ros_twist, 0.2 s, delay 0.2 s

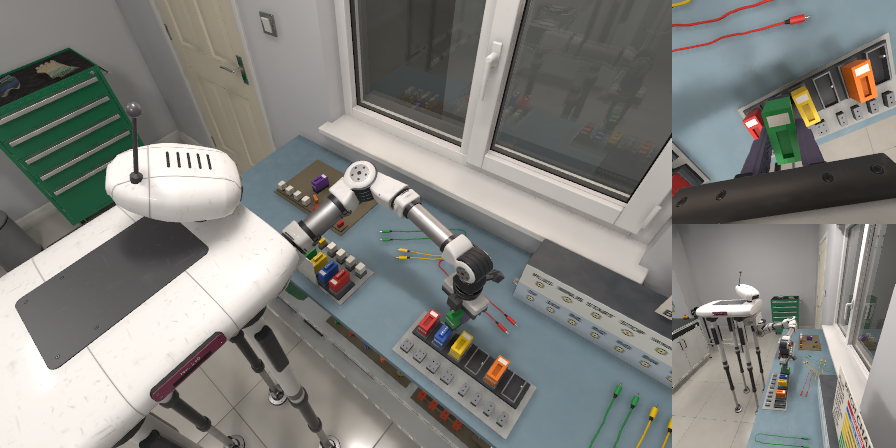R 533 -418 163, -1 0 -100, -25 -97 0, 29. Base. Camera 6 -587 1127, 43 51 -75, 67 -73 -10

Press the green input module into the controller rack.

twist: {linear: {x: -0.033, y: -0.127, z: -0.102}, angular: {x: -0.01, y: 0.01, z: 0.30}}
gripper: {position: 0.000}
cmd_vel: {linear: {x: 0.000, y: 0.000}, angular: {z: 0.00}}
